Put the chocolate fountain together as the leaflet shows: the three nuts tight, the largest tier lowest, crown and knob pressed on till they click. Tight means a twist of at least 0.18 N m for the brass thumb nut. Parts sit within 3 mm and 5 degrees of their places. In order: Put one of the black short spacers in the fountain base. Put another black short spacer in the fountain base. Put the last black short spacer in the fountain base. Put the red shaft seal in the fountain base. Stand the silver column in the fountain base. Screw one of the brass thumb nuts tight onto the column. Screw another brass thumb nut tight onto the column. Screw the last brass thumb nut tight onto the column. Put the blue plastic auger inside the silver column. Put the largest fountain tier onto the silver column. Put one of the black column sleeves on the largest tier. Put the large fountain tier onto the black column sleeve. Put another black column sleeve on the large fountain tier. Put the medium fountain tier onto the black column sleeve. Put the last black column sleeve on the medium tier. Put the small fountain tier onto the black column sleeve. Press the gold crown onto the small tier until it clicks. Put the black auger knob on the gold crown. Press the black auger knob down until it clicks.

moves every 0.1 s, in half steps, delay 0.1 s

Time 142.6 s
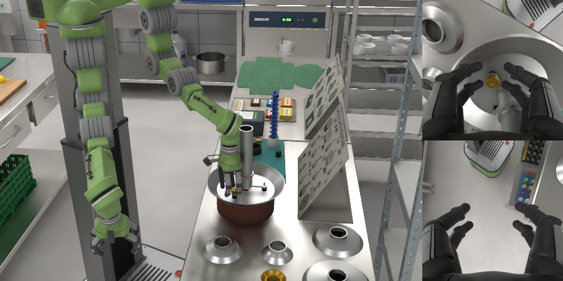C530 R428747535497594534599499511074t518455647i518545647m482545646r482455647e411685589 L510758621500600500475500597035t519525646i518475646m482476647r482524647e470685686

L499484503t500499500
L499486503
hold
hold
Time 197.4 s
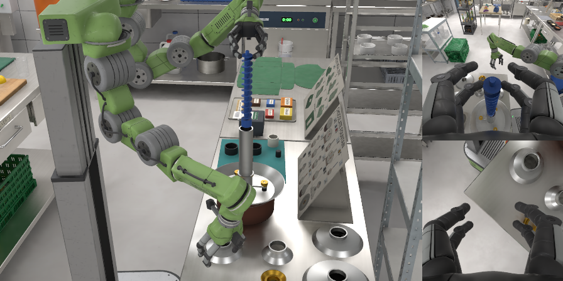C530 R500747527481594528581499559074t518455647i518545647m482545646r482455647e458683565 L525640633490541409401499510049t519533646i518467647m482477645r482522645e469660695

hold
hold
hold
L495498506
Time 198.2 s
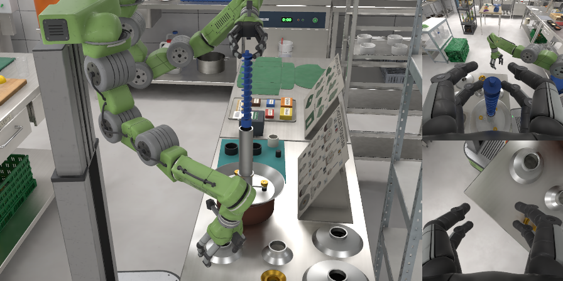C530 R500747527481594528581499559074t518455647i518545647m482545646r482455647e458683565 L525640633490541409401499510049t519533646i518467647m482477645r482522645e469660695

L496502504
L496506504e502508500
Re502500498 L496506504e508514501
L495506506
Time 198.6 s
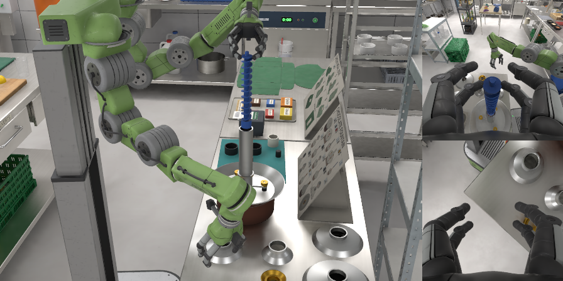C530 R500747527481594528581499559074t518455647i518545647m482545646r482455647e458683565 L524641634490541409401499510049t519533646i518467647m482477645r482522645e469662695

L496506504
L496508504
L496508502
L498506502
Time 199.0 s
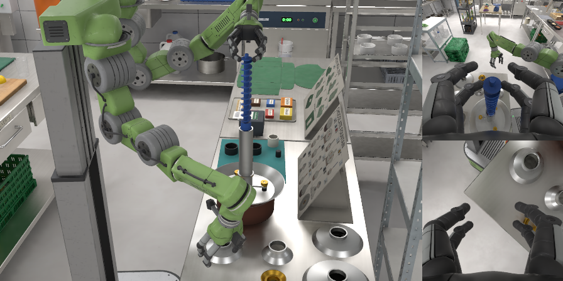C530 R500747527481594528581499559074t518455647i518545647m482545646r482455647e458683565 L524643634491541409401499510049t519533646i518467647m482477645r482522645e469664695

L498508504
L498508504
L496508504
L496508502
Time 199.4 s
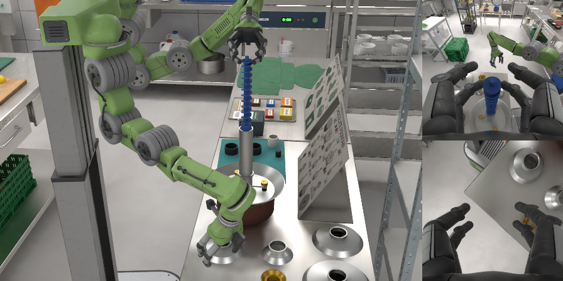C530 R500747527481594528581499559074t518455647i518545647m482545646r482455647e458683565 L524645634490541409401499510049t519533646i518467647m482477645r482522645e468665695

hold
hold
hold
L498514504
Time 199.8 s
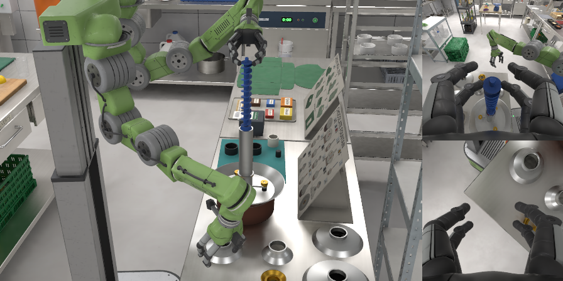C530 R500747527481594528581499559074t518455647i518545647m482545646r482455647e458683565 L524646634490541409401499510049t519533646i518467647m482477645r482522645e468665695

L498534504
L496552504
L496564502
L498572502
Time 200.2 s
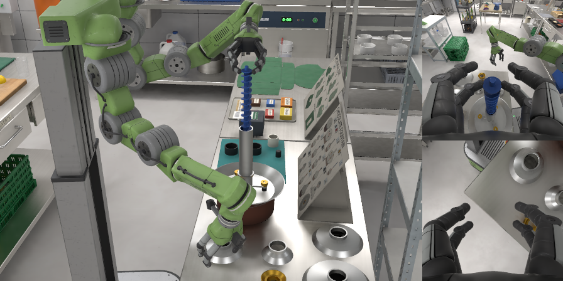C530 R500747527481594528581499559074t518455647i518545647m482545646r482455647e458683565 L524657634491541409401499510049t519533646i518467647m482477645r482522645e465672696

L498572502
L498574502
L498572502
L496572502
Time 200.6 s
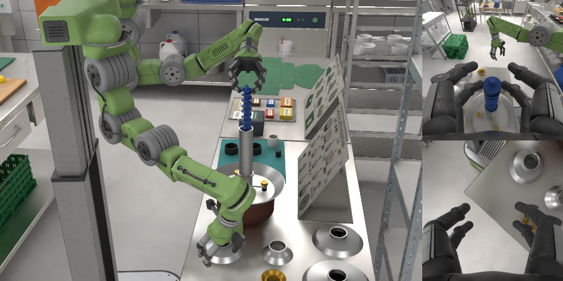C530 R500747527481594528581499559074t518455647i518545647m482545646r482455647e458683565 L525673633490541409401499510049t519533646i518467647m482477645r482522645e460680696

L496572502
L498572502502500498500
L498568504
L498552504500500500500
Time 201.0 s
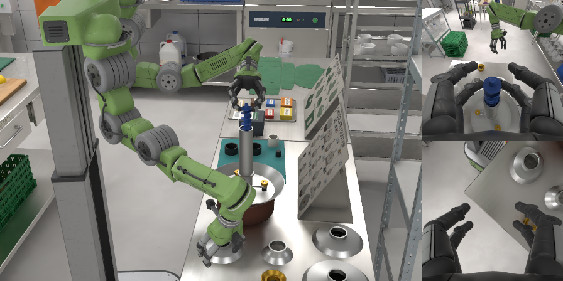C530 R500747527481594528581499559074t518455647i518545647m482545646r482455647e458683565 L524689633491542410401500510049t519533646i518467647m482477645r482522645e457687696

L498536502
L498516502
hold
hold
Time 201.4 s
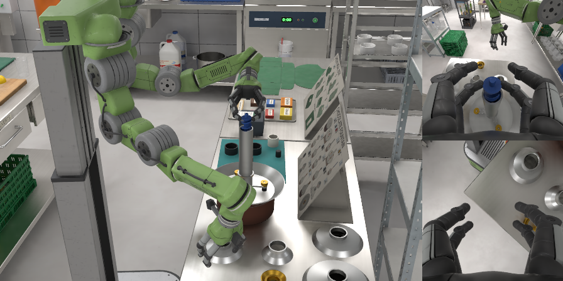C530 R500747527481594528581499559074t518455647i518545647m482545646r482455647e458683565 L524694633490542410401500510049t519533646i518467647m482477645r482522645e456689696

hold
L498500504
L496504504
L496506504
L496506502
L496506502
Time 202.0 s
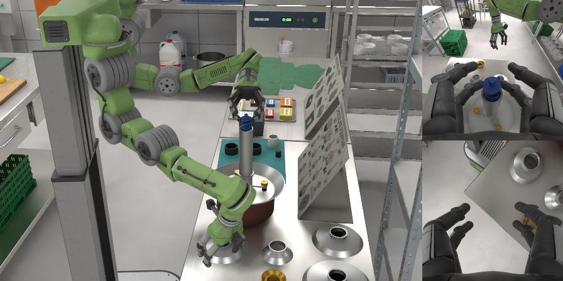C530 R500747527481594528581499559074t518455647i518545647m482545646r482455647e458683565 L524695634491542410401500510049t519533646i518467647m482477645r482522645e456689696

L496506504
L498506504
L498506502
L498506502
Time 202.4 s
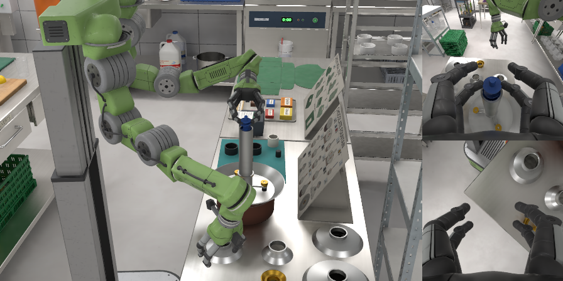C530 R500747527481594528581499559074t518455647i518545647m482545646r482455647e458683565 L524697634490542410401500510049t519533646i518467647m482477645r482522645e455690696

L498506502
L498506504
L498508504
L498508502
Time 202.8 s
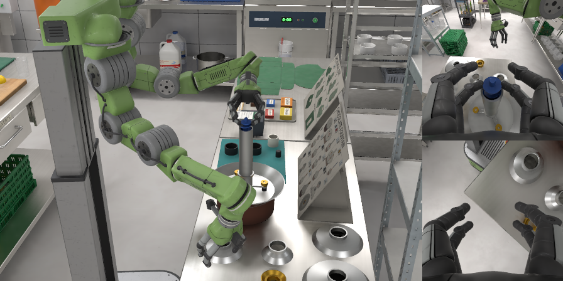C530 R500747527481594528581499559074t518455647i518545647m482545646r482455647e458683565 L524699634490542410401500510049t519533646i518467647m482477645r482522645e455690696

L496506502
L496506502
L498506504
L498504504
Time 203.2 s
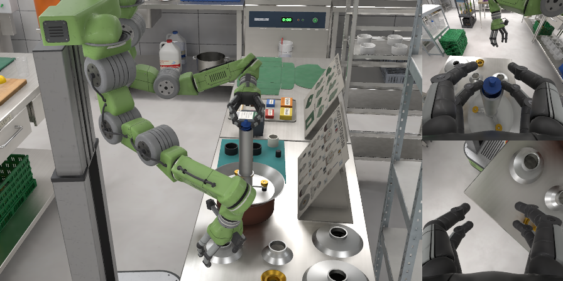C530 R500747527481594528581499559074t518455647i518545647m482545646r482455647e458683565 L524701633490542410401500510049t519533646i518467647m482477645r482522645e455691696

hold
hold
hold
Lm500509498r500491498
